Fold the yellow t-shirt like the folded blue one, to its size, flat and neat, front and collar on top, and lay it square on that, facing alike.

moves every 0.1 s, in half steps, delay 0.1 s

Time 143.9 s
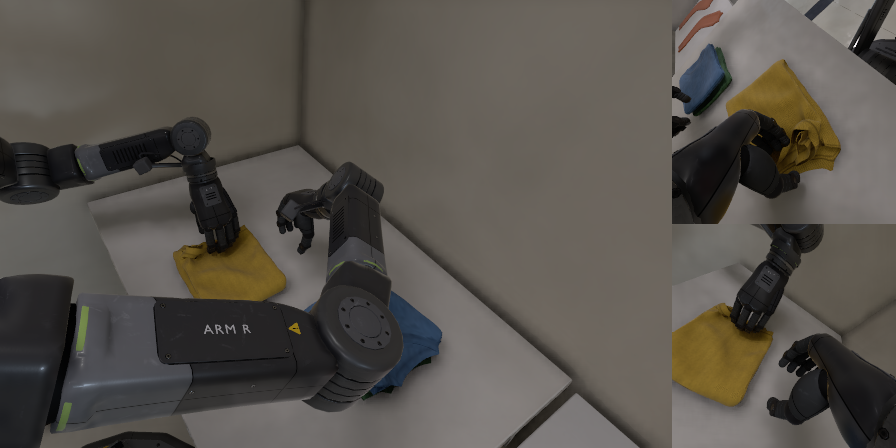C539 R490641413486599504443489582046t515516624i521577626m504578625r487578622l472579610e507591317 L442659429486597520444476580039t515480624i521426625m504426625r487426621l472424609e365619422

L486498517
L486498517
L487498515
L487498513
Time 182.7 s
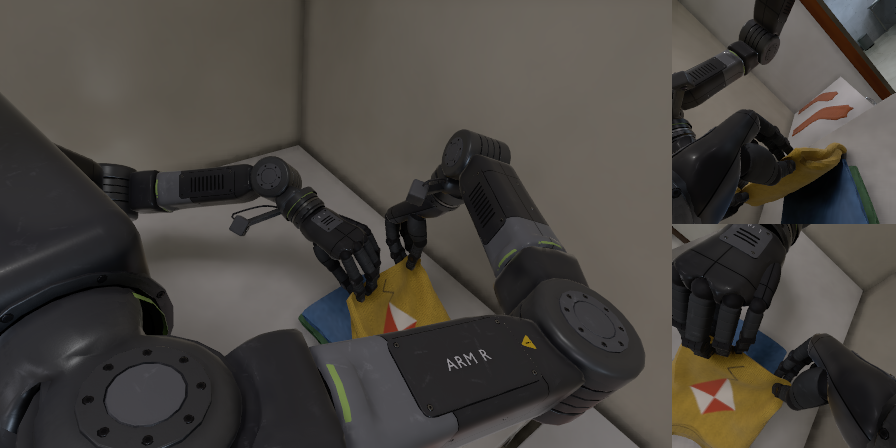C539 R539627388512596473436528572005t516537625i521556626m504557626r487551622l472553609e552575309 L517627369547582468445556562004t515464625i521444626m504445625r488451621l472449609e407618407

R481514518496500496500 L483516517497500497500
R481516518496500496500e487496530 L483516517497500497500
R482518515494500494500 L483518517497500497500
R483516517494500494500 L483516517497500497500
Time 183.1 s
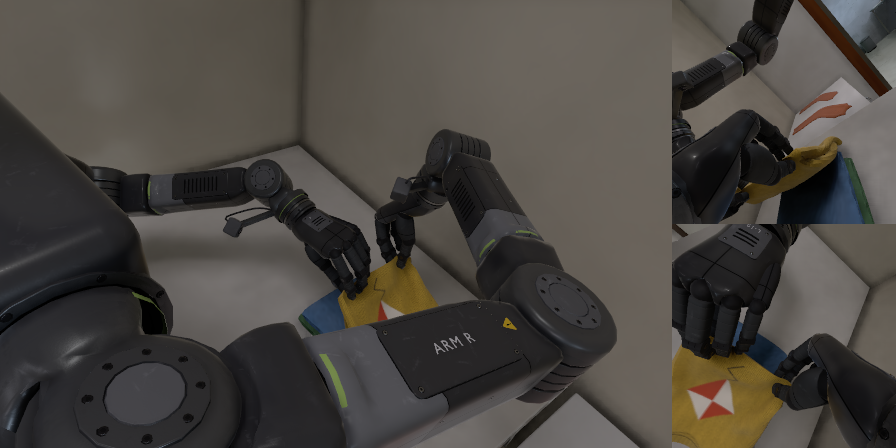C539 R535631392515594470437532571005t516537625i521556626m504557626r487551622l472553609e549575315 L514631372549580466446558561004t515464625i521444626m504445625r488451621l472449609e403620406

R483516517496500496500 L483516517496500496500
R483518517496500496500 L483518517496500496500
R483518514496500493500 L484520515497500497500
R483518514496500493500 L484520513497500497500
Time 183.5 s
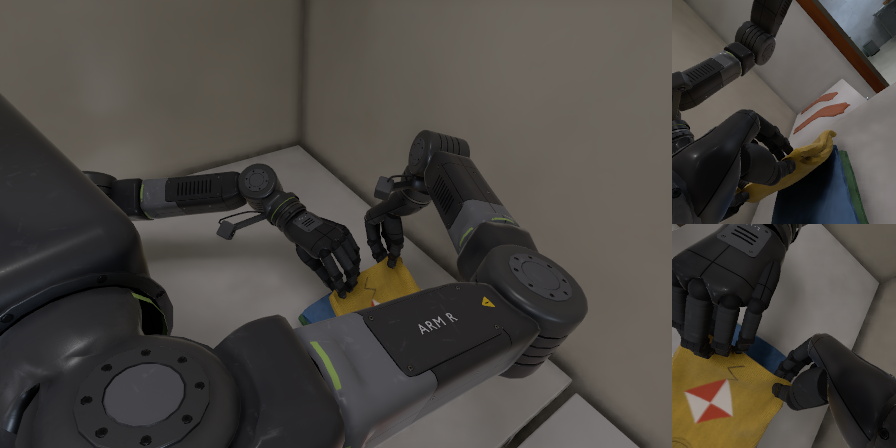C539 R532635395518592466438537569005t516537625i521556626m504557626r487551622l472553609e545576321 L510635376551578464447561559004t515464625i521444626m504445625r488451621l472449609e399621405

R484520515494500494500 L484520513497500497500
R486520514494500494500 L486520514496500496500
R484520513494500494500 L484522515
R484520513496500496500 L486522514496500499500
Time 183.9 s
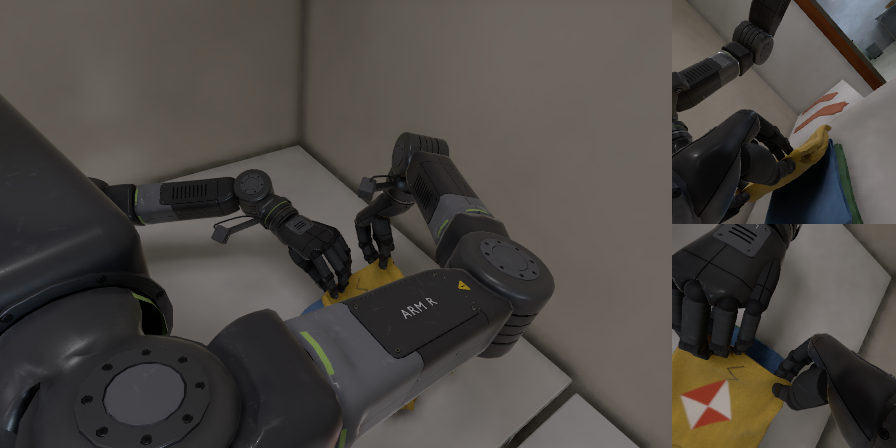C539 R529640398522590462440543567005t516537625i521556626m504557626r487551622l472553609e541577327 L508640379553576462449564557004t515464625i521444626m504445625r488451621l472449609e396623402

R486520514496500496500 L486520514496500496500
R486520514494500494500 L486520511496500496500
R487518513494500494500 L487520513497500497500
R486518511496498496500 L489520511497500497500
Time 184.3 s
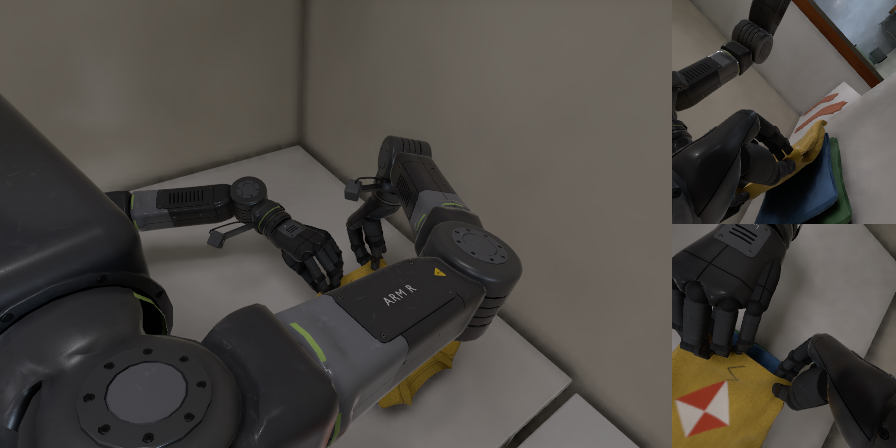C539 R526644402525587458442548566005t516537625i521556626m504557626r487551622l472553609e535578332 L505644382555573460451567555004t515464625i521444626m504445625r488451621l472449609e394625400

R489516508497498497500 L490518510497500497500
R490514507497500497500 L490514507
R494510506 L493510504499500499500
R496506504500500497500 L497506503
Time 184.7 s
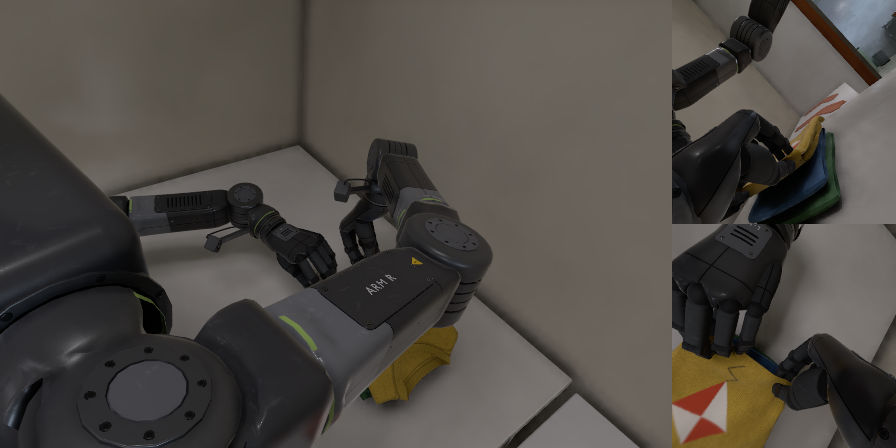C539 R524648404527586456442551564005t516537625i521556626m504557626r487551622l472553609e531580336 L503648385556572459452569554004t515464625i521444626m504445625r488451621l472449609e393626398

R497502500 L499502501
hold
R500498497500500500500
hold
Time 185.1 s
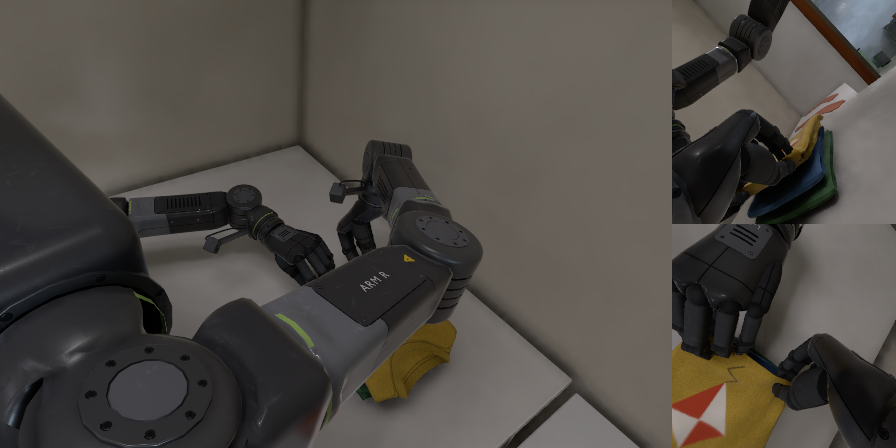C539 R524649404528585456443552564005t516537625i521556626m504557626r487551622l472553609e530580336 L502649385556571458452570554004t515464625i521444626m504445625r488451621l472449609e393626398

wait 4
R501498496
hold
hold
hold
R500500500 L499500499e500496506
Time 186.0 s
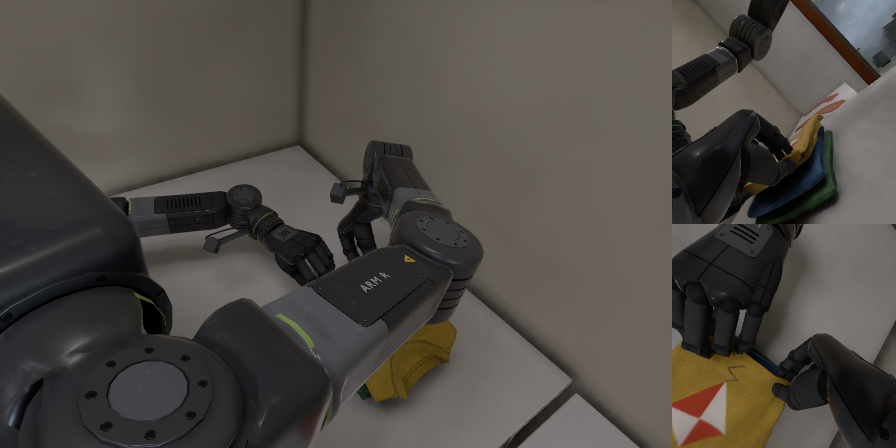C539 R524649404528585456443552564005t516537625i521556626m504557626r487551622l472553609e530580336 L502649385556571458452569554004t515464625i521444626m504445625r488451621l472449609e393626398

R499502501 L497502500
R497504503 L497504503
R494506503499500499500 L496508504499500499500
R494506503 L496508504
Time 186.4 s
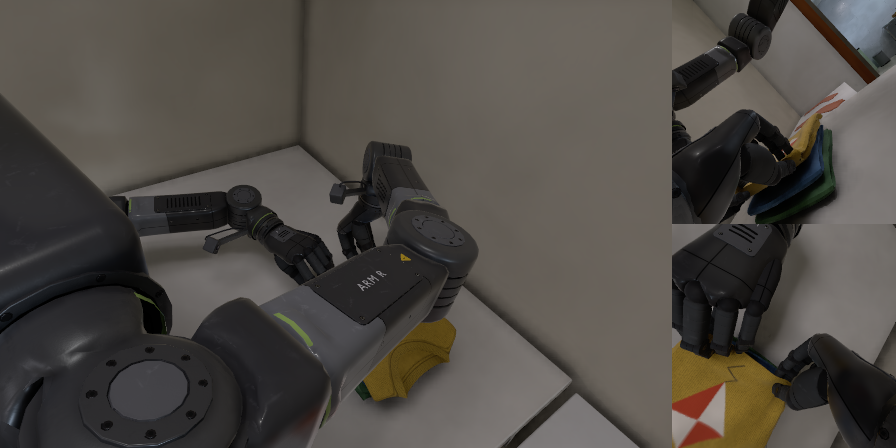C539 R524650405528585456443552564005t516537625i521556626m504557626r487551622l472553609e528580338 L502650386557571458452570553004t515464625i521444626m504445625r488451621l472449609e393626399

R496506504 L496508504
R496506504 L496506504
R496508504500500500500 L494508503
R497506503 L496506501499500499500
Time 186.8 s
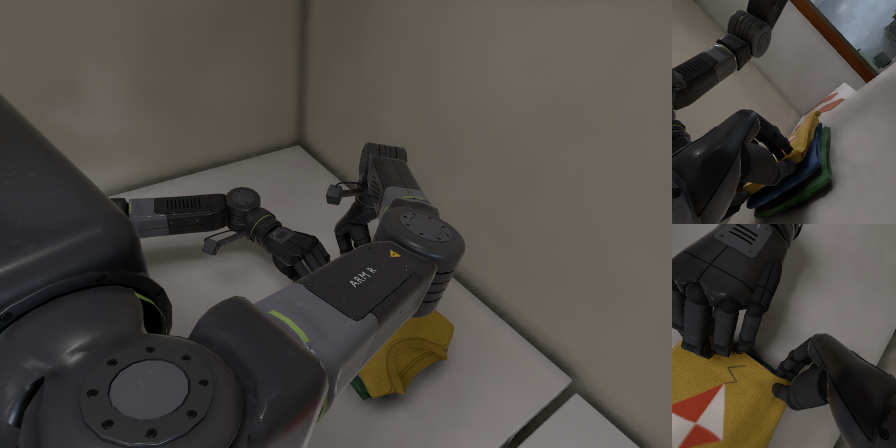C539 R523652406528585455443553563005t516537625i521556626m504557626r487551622l472553609e526581339 L501652387557570458453570553004t515464625i521444626m504445625r488451621l472449609e393626398

R497504500 L499504501
R497500500
hold
hold
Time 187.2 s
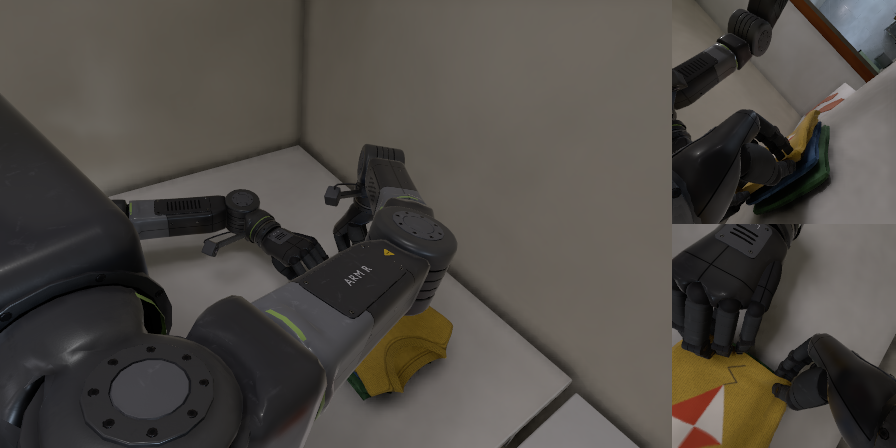C539 R522653407529585455443553563005t516537625i521556626m504557626r487551622l472553609e524582340 L501653388557570457453571553004t515464625i521444626m504445625r488451621l472449609e393626398

R500498497
hold
Rt499502499i500499499r500501500l500501500 Li500501500r500498500l500499500
Rt499501499i500500499m500500499r500504500l500504500 Lt500499499i500499500m500499500r500495500l500495500
Rt500499500i500501500m500501500r500507500l500506500 Lt500500499i500499499m500498500r500492500l500493500
Ri500501500m500501500l500506500 Li500499500m500498500r500493500
Li500499500l500495500
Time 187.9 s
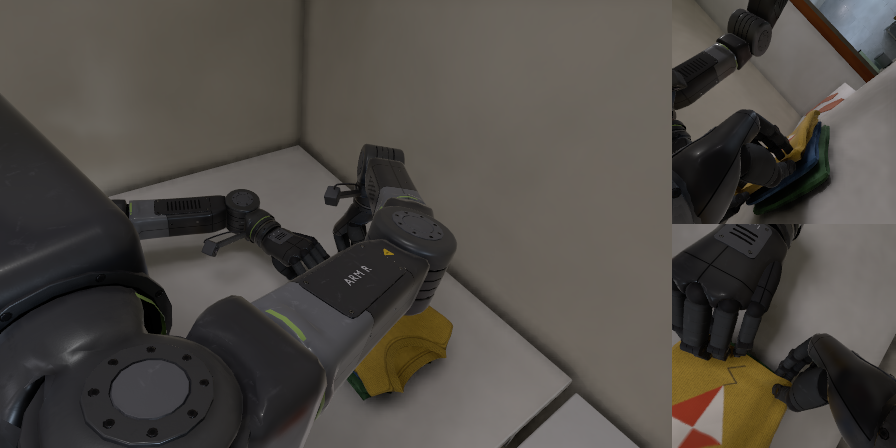C539 R522653407528585455443553563007t515535624i521557626m504558626r487557622l472558609e524582340 L501653388557570457453571553006t515464624i521443626m504443625r488444621l472443609e393626398

Ri500501500m500501500r500502500l500503500 Lt501501500i500498500m500498500r500497500l500496500
Rt499498500i500503500m500502500r500503500l500503500 Lt501502500i500497499m500497500r500497500l500496500
Rt499499500i500501500m500501500r500502500l500501500 L499498499t500501500i500499500m500498500r500498500l500498500
Rt499495500i500504500m500504500r500504500l500504500 Lt500504500i500497500m500496500r500496500l500496500
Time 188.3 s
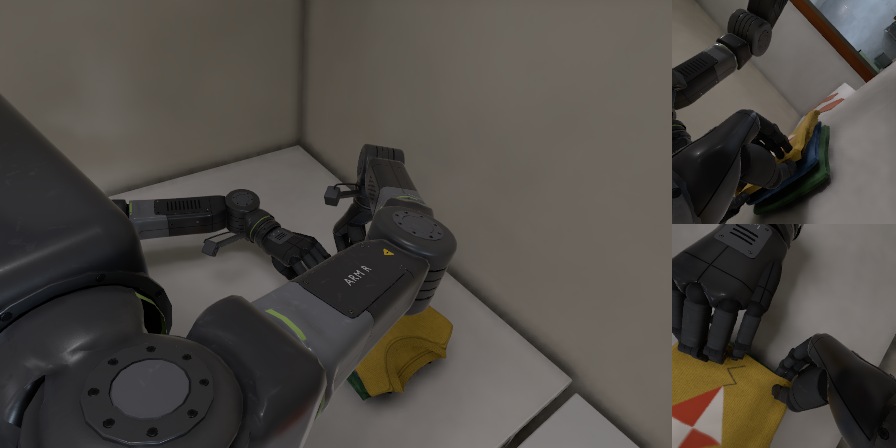C539 R522653407528585455443553563010t515534625i521560626m504559626r487560622l472562609e524582340 L500653388557570457453571553010t515466624i521440625m504440625r488440621l472438609e393626398

Rt500499500i500501500m500501500r500501500l500501500 Lt500502500i500499500m500498500r500498500l500498500
Rt500496500i500504500m500504500r500504500l500504500 Lt500504500i500496500m500496500r500496500l500496500
R499498499t501500500i500501500m500501500r500501500l500501500 Lt500501500i500498500m500499500r500499500l500499500
R499498499501500501500t500496500i500504500m500504500r500504500l500504500 L499498499t500504500i500496500m500497500r500497500l500497500
Rt500499500i500501500m500501500r500501500l500501500 Lt500502500i500499500m500499500r500499500l500499500
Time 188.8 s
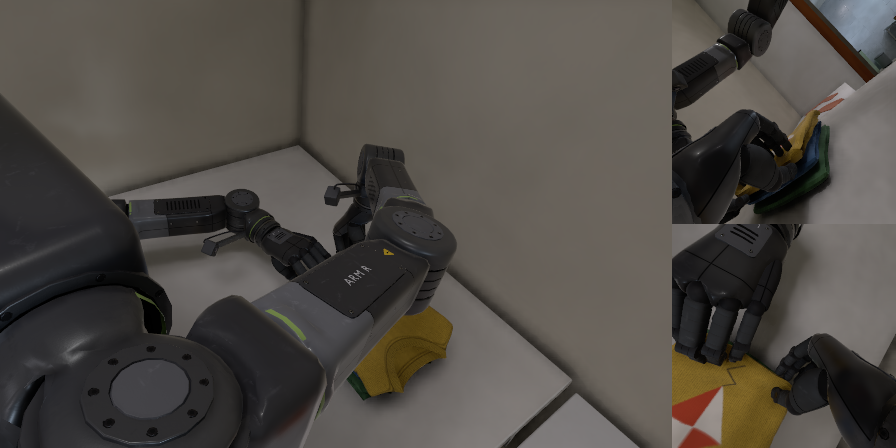C539 R522653407528585455443553563017t515531625i521563626m504563626r487563622l472565609e524582340 L500653388557570457453571553017t515469624i521437625m504437625r488436621l472434609e393626398

R499498499501500501500t500496500i500503500m500503500r500504500l500503500 L497498500t500503500i500497500m500497500r500497500l500497500
R497496500501500501500t500499500i500501500m500501500r501501500l500501500 L497498500i500499500
R496496504503500503500t500497500i500503500m500503500r501503500l500503500 L496498504501500501500t500502500i500498500m500497500r500497500l500497500
R493496507504500504500t500499500i500501500m500501500r500500499l500501500 L493498507r500499500l500499500
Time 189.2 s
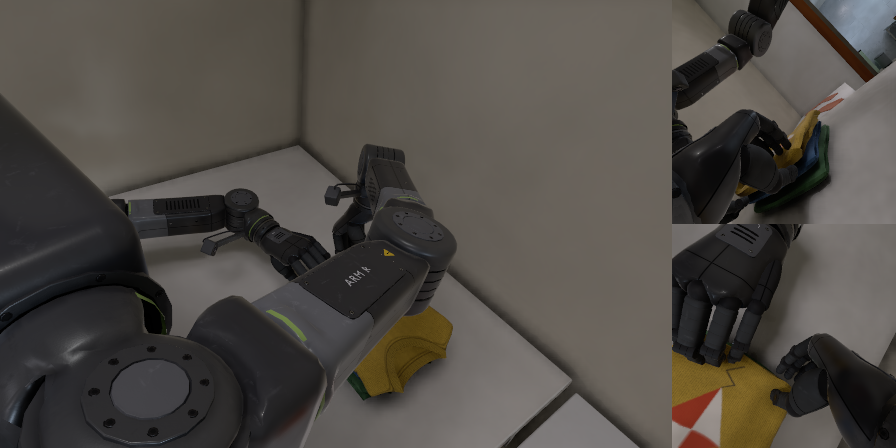C539 R522653407527585456443551564022t515528625i521566626m504566626r488566622l472568609e524582340 L500653388557570457453571553023t515472624i521434625m504434625r488433621l472431609e392626398

R490498507506500503500t500498500i500502500m500502500r500502500l500502500 L491496508501500501500t500502500i500498500r500498500l500498500
R490496507506500503500t500499500i500501500r500501500 L490496507501500501500m500499500
R491494508504500504500t500498500i500502500m500502500r500502500l500502500 L490496510503500503500t500502500i500498500
R491494508506500506500t500499500i500501500m500500499r500501500l500501500 L490496510m500499500r500499500l500499500
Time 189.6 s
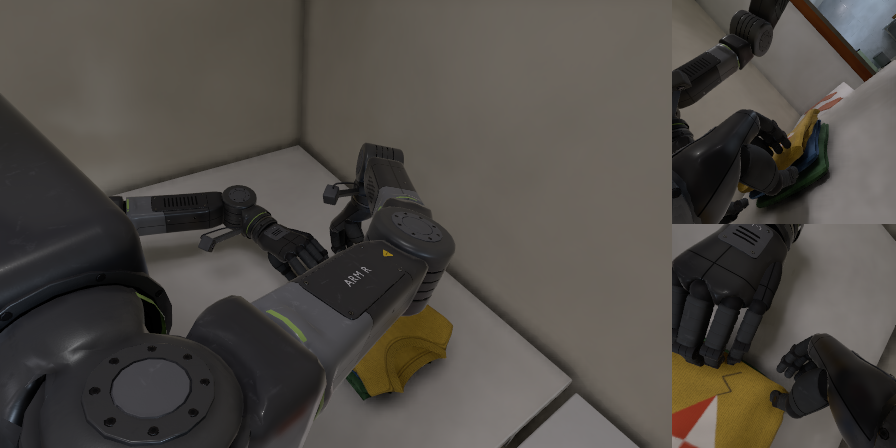C539 R520652410525588459441548566026t515526625i521568626m504568626r488568622l472570609e524582340 L498652391556571458452570553027t515474624i521432625m504432625r488431621l472429609e391625399

R489494508506500506500t500498500i500501500m500501500r500502500l501501500 L490492510503500503500
R489494508508500506500t500499500m500501500r500501500 L489492508504500504500t500501500i500499500m500499500r500499500l500499500
R489490508508500506500t500499500i500501500m500502500r500501500l500501500 L490490510507500504500
R493490507508500509500m500501500 L490490510507500504500t500502500i500499500m500498500r500499500l501499500
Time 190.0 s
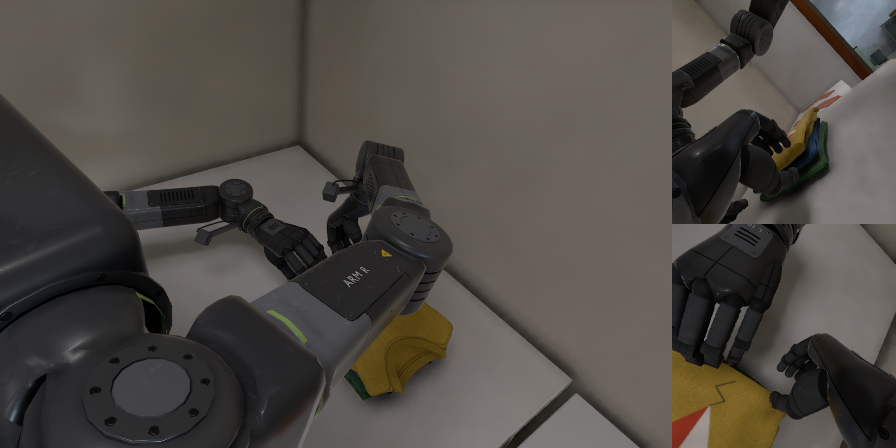C539 R517652412522590463439542568029t515525625i521569626m504569625r488570622l473571609e524583340 L495652393555573460450567555030t515475624i521431625m504431625r488430621l472428609e389623401

R494486506508500509500t500498500i500501500m500501500r500501500l500502500 L493486507506500506500
R494486503508500506500t500499500l500501500 L493486504507500507500i500499500r500499500l500498500
R494480503508500506500t501498500i500502500m500502500r500502500l500502500 L496480501507500507500i500499500r500499500
R496476501507500507500i500501500m500501500r500501500l500501500e516488490 L496476501508500506500t501502500i500498500m500499500r500498500l500498500
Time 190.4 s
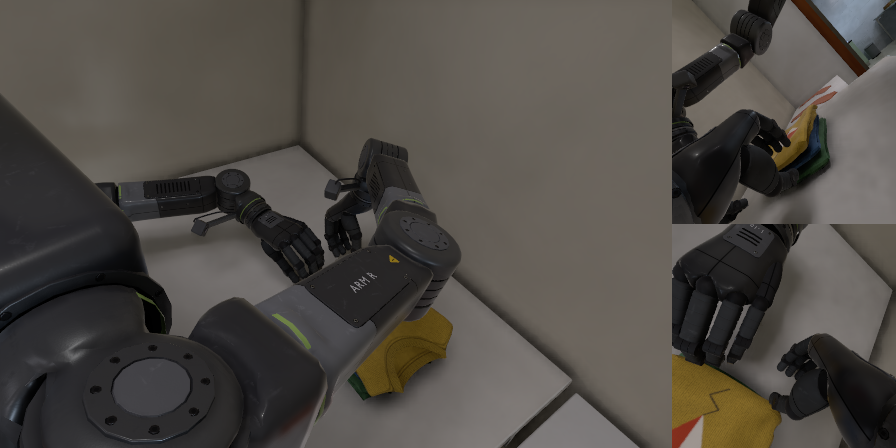C539 R516649414517593468437535570031t514524624i521570626m504570625r488571622l472573609e527583338 L494649395551578464448562558033t514477624i521429625m504429625r487429621l473427609e387621404

R497470500507500507500t500498500i500502500m500502500r500502500l500502500 L497468500510500507500
R497466500507500507500t500499500i500501500m500501500r500501500l500501500 L497466500508500509500m500499500
R500470500506500506500t500499500i500501500m500501500r500501500l500501500 L499470499507500507500e497476525
R500476497504500504500 L500476497506500506500e500480520
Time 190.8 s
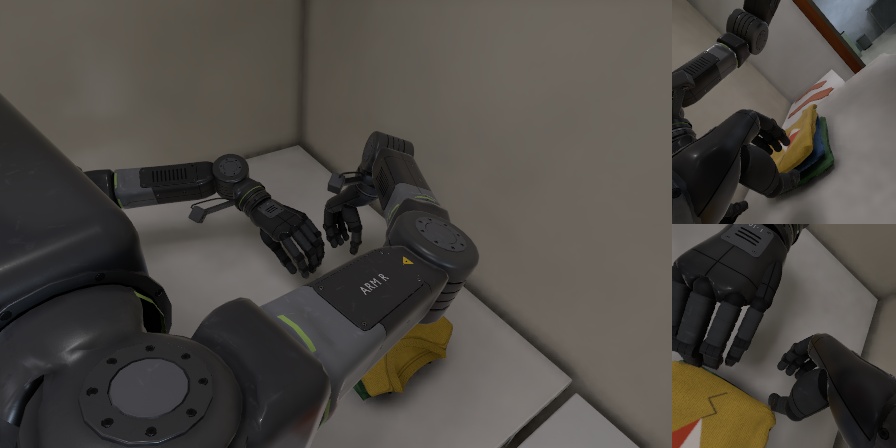C539 R515643415512596473436528571035t515522624i521572626m504572625r488573622l472574609e530580336 L493644396547582468444556562036t515479624i521428625m504428625r487427621l473425609e386617408

R500486497503500503500 L500484497
R500492497
hold
hold
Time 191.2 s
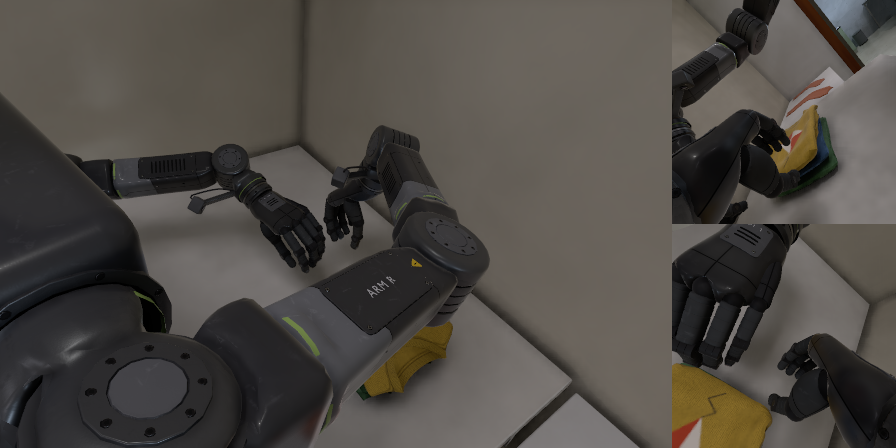C539 R515641415511596475435526572036t515521624i521572626m504572625r488573622l472575609e531580335 L493641396546584470443553563036t515479624i521428625m504428625r487427621l473425609e385615410

hold
hold
hold
L501498496
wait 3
R501494496501502501500t500499500i500501500m500501500r500501500l500501500 L499494499t500501500i500499500m500499500r500499500l500499500
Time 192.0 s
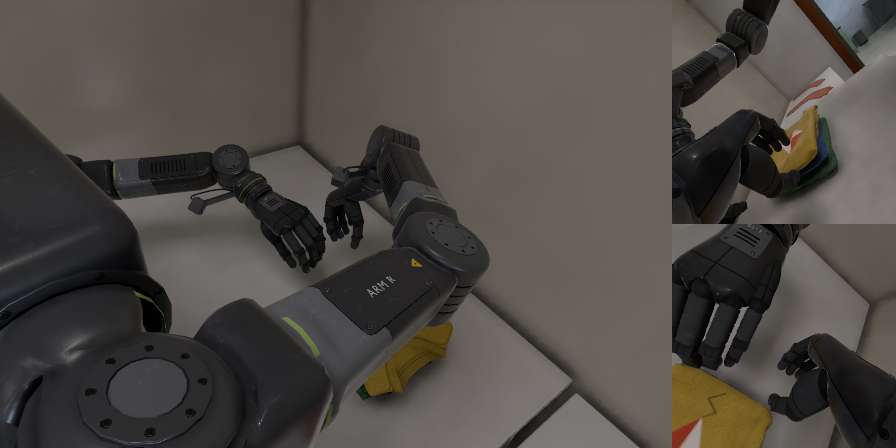C539 R515641415511596475435526572036t515521624i521572626m504572625r488573622l472575609e531580335 L493641396546584470443553563036t515479624i521428625m504428625r487427621l473425609e386615410

R503488494t500498500i500502500m500502500r500502500l500502500 L499490499501498501500t500502500i500498500m500497500r500498500l500497500
R504482490504502501500t500498500m500502500r500502500l500502500 L497486497t500502500i500498500r500498500l500498500
R506476489504502501500t500498500i500502500l500502500 L494482497500496503500t500503500i500498500r500498500l500498500
R510472485506504503500t500497500i500503500m500503500r500503500l500503500 L493478499500494503500t500503500i500497500m500498500r500497500l500498500
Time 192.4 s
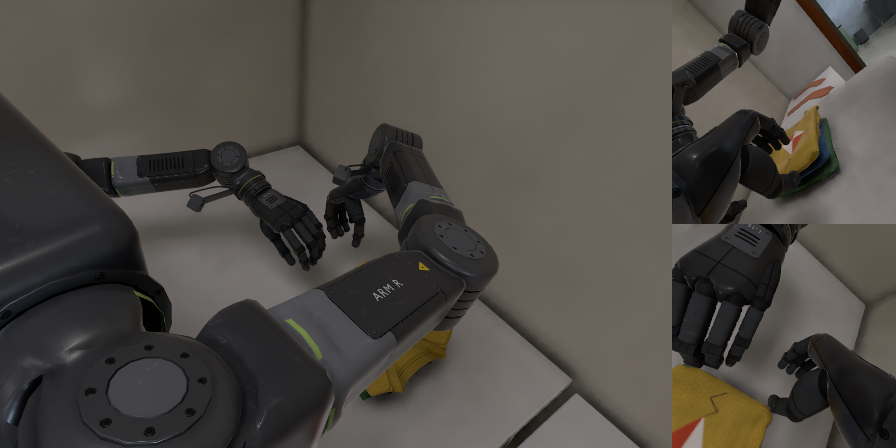C539 R516638414509597476436524573040t515520624i521574626m504574625r488575622l472577609e534579333 L493639396545584471442553562040t515481624i521425625m504425625r487425621l473423609e384614410

R510468482504506504500t500498500i500502500m500502500r500502500l500502500 L493474499499492501500l500498500
R513464479507508504500t500495500i500504500m500504500r500504500l500504500 L490470499499492501500t500504500i500496500m501496500r500496500l500496500
R513460476507508504500t500498500i500501500m500501500r500502500l500502500 L489468500499492504500t500502500i500498500m501498500r500498500l500497500
R516460473507510504500t500495500i500505500m500505500r500505500l500505500 L490466499499490504500t500505500i500495500m500495500r500495500l500495500
